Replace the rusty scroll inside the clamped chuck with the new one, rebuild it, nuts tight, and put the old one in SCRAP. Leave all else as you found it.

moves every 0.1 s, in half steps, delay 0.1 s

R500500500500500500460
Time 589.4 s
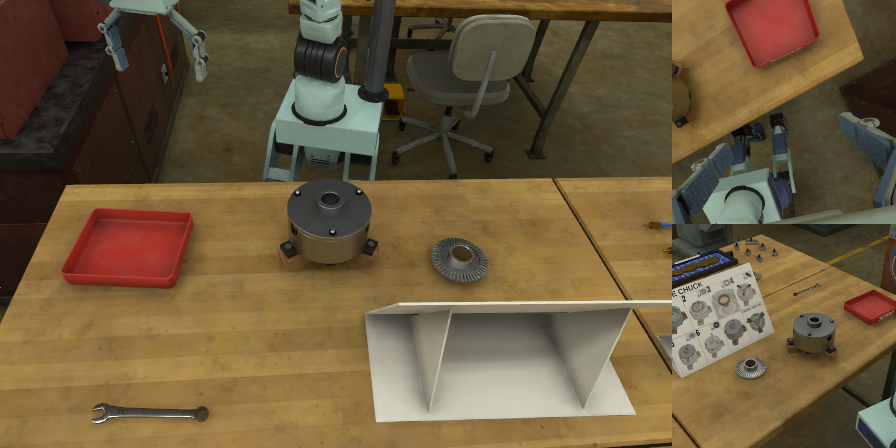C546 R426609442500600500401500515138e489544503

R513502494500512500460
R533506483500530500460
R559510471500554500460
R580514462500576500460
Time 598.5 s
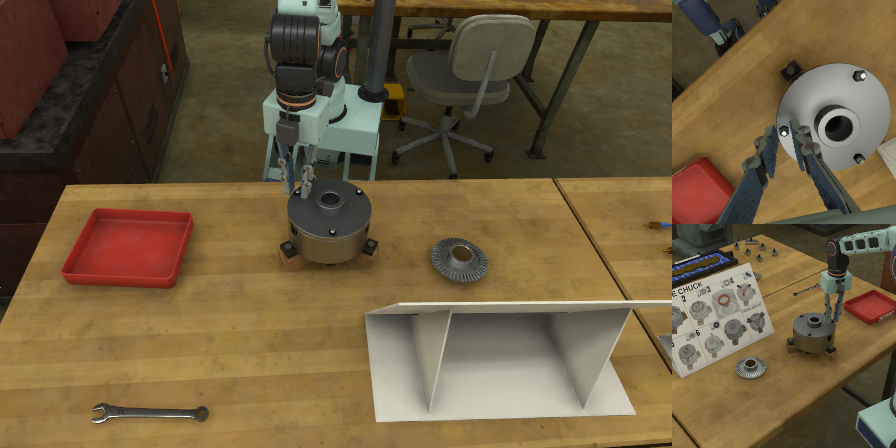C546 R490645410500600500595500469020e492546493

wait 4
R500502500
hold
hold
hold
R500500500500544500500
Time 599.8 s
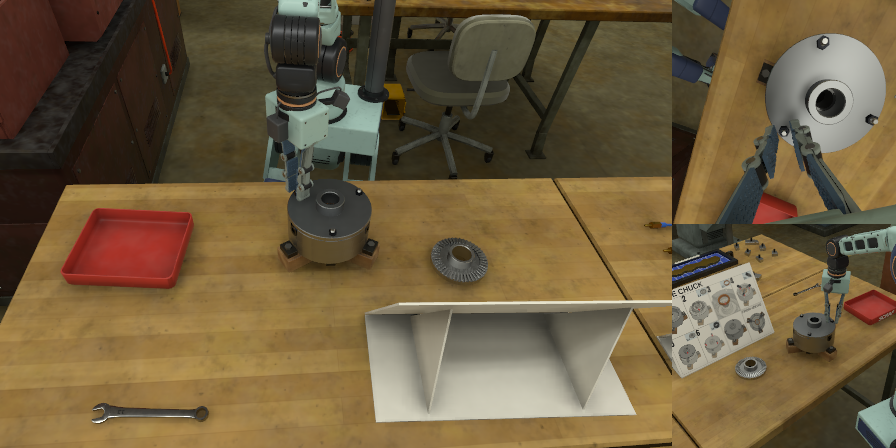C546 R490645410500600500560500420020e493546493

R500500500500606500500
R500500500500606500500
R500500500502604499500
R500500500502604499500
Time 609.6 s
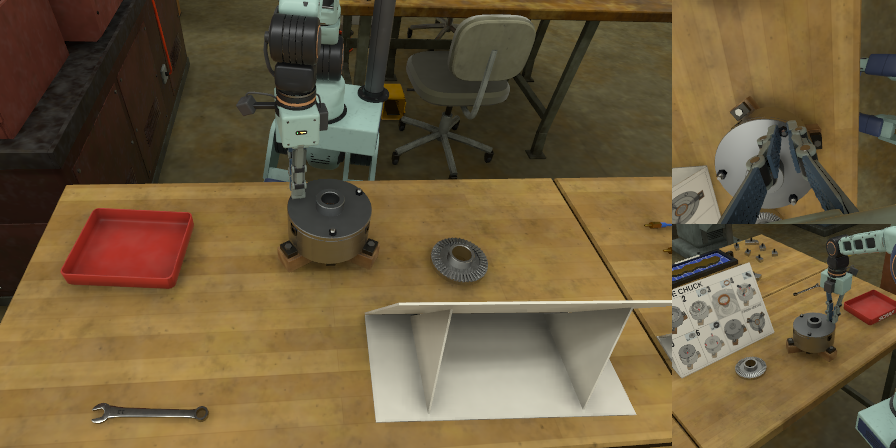C546 R490645410500600500467500595012e497545493

R501500502501388502500
R501500502501388502500
R501500502500390500500
R501500502500388500500
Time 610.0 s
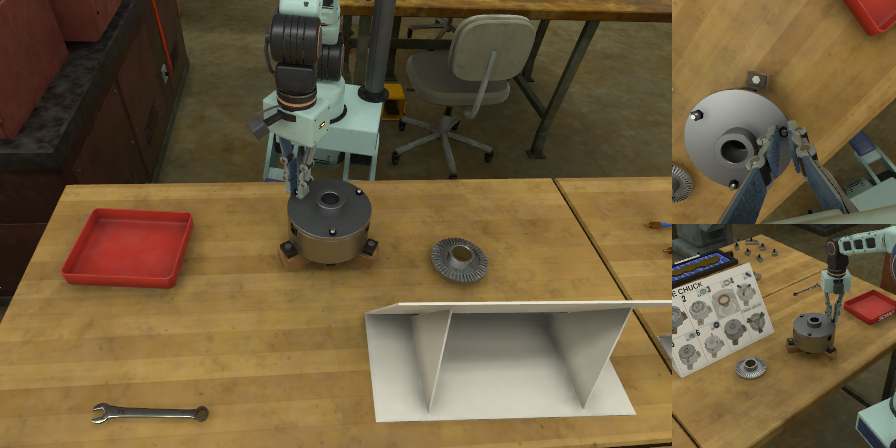C546 R490645410500600500408500539012e496545493

R501500502500390500500
R501500502501388502500
R500500503501390502500
R500500503500390500500
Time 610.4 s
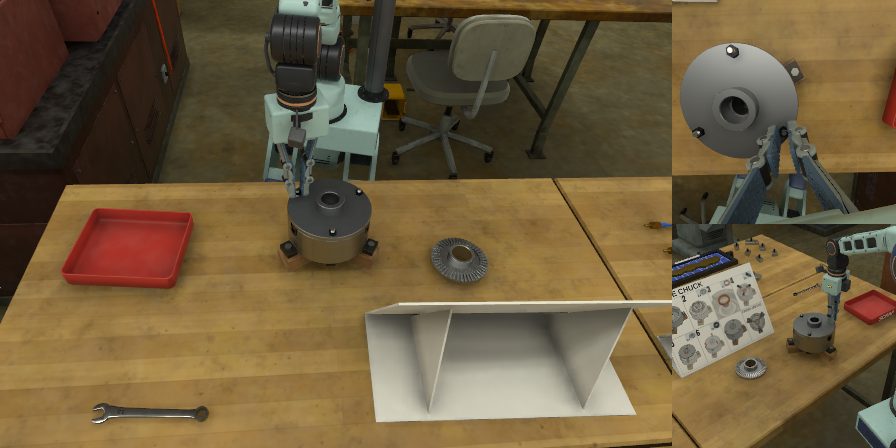C546 R490645410500600500409500458012e495545493

R500500503500388500500
R498500501501388502500
R498500501501388502500
R498500501500390500500
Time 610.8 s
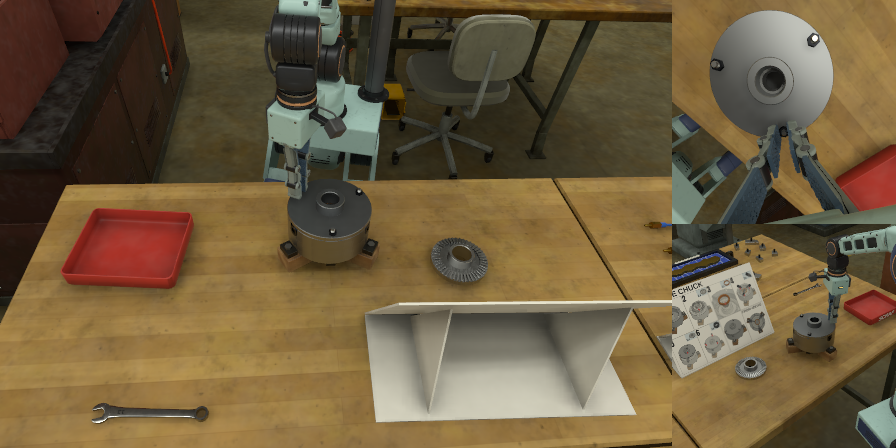C546 R490644410500600500471500404012e494545493

R498500501500390500500
R500500500500390500500
R500500500500390500500
R500500500498390501500
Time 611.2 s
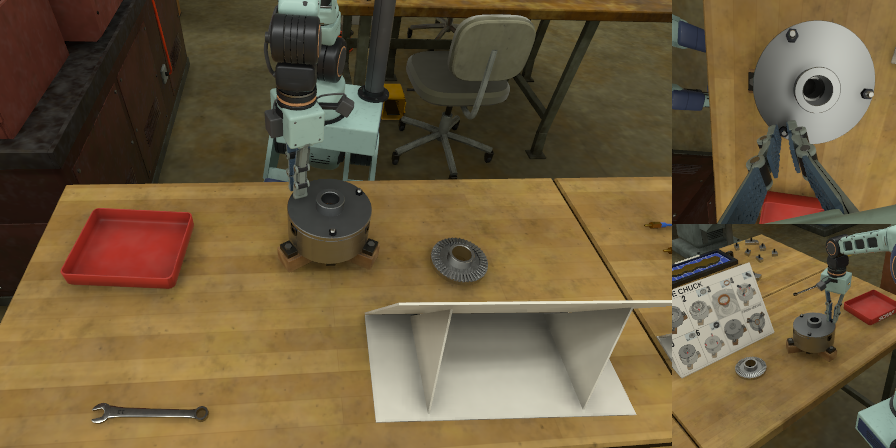C546 R490644410500600500551500414012e493546493

R500500500498398501510
R500500500500432500508
R500500500500472500500
hold
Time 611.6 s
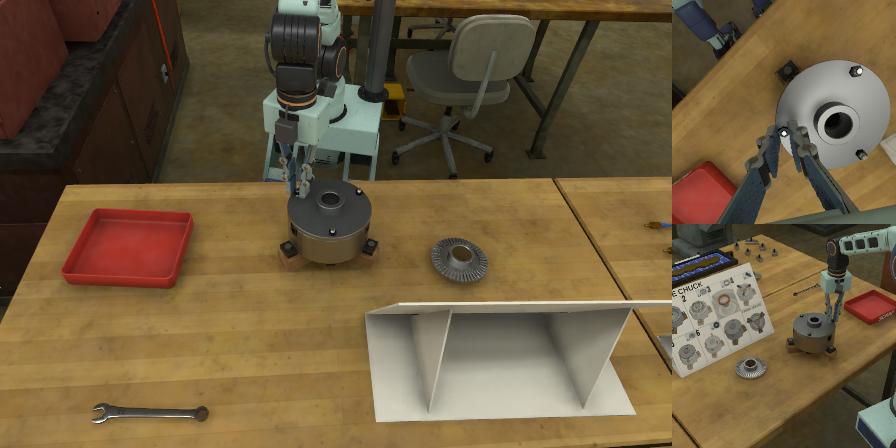C546 R490644410500600500594500466019e493546493

hold
R500500500500500500500
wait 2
R500500500500546500500
R500500500500592500500
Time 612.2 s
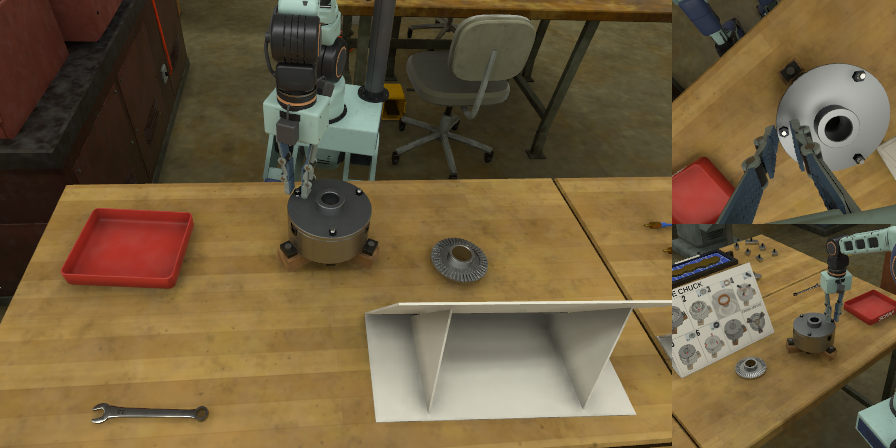C546 R490644410500600500595500469020e493546493

R500500500500610500500
R500500500500610500500
R500500500500610500500
R500500500500610500500
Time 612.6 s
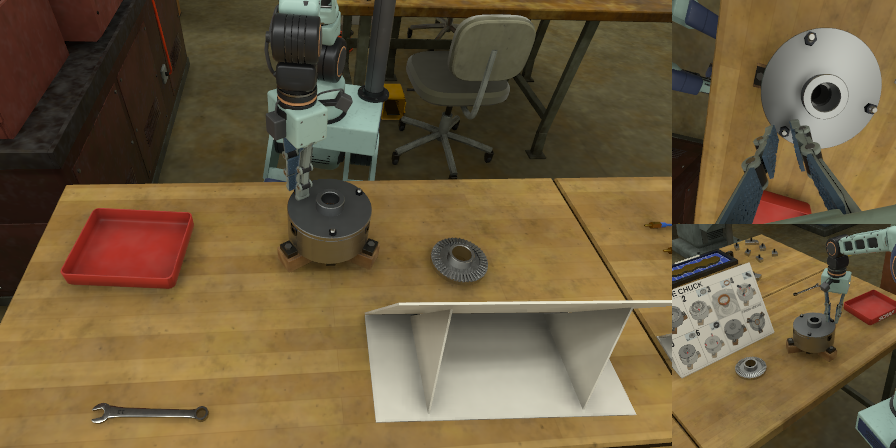C546 R490644410500600500549500413020e494545493

R500500500500612500500
R500500500500610500500
R500500500499610498500
R500500500499610498500
